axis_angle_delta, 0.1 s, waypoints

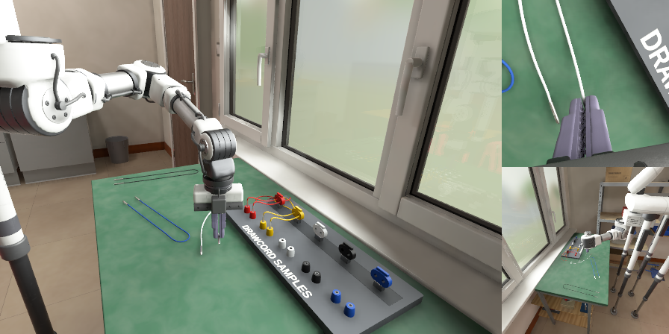R 559 -78 42, 0 0 -100, 93 -37 0, 3. Base. Camera 323 -628 452, 47 80 -37, 87 -49 3

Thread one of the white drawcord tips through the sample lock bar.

position: 1.8 -2.7 0.9; rotation: 0.00 0.00 -1.00 21.7; gripper: 0.0
base: 0.0 0.0 0.0
